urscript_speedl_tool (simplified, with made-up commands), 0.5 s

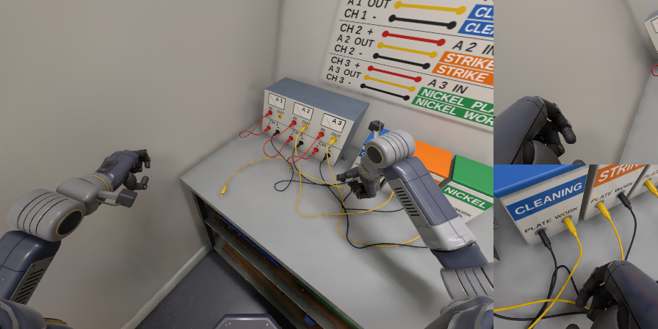R 314 498 397, -44 82 36, 87 49 -5, 10, tips 18 29 106, 18 65 108, 6 44 74, -10 40 66, -21 39 59. L -270 402 357, 14 87 48, 0 48 -88, 10, tips 17 -29 106, 18 -65 108, 7 -44 74, -10 -40 66, -21 -39 60. Base. Head 0 46. Camera 582, 0 72 70, 100 0 0

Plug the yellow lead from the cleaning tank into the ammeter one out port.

right: speedl(in_tool([-0.019, -0.119, 0.073, 0.12, -0.60, -1.02]), a=5)
right: rq_move(227)
right: set_thumb([0.000, 0.000, 0.000])
right: set_index([0.000, 0.000, 0.000])
right: set_middle([0.000, 0.000, 0.000])
right: set_ring([0.000, 0.000, 0.000])
right: set_little([0.000, 0.000, 0.000])
left: speedl(in_tool([0.000, 0.000, 0.000, 0.00, 0.00, 0.00]), a=5)
left: rq_move(228)
left: set_thumb([0.000, 0.000, 0.000])
left: set_index([0.000, 0.000, 0.000])
left: set_middle([0.000, 0.000, 0.000])
left: set_ring([0.000, 0.000, 0.000])
left: set_little([0.000, 0.000, 0.000])
set_base([0.000, 0.000, 0.000])
set_head([0.00, 0.00])
